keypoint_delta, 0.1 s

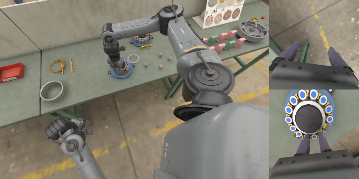R -120 667 479, 1 100 0, 92 0 -38, 31. L -279 651 58, 0 100 0, -29 0 -96, 94. Base. Head -73 64. Camera 736, 0 90 44, 100 0 0

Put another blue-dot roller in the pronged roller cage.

R500499500496501502504501498 L500500500
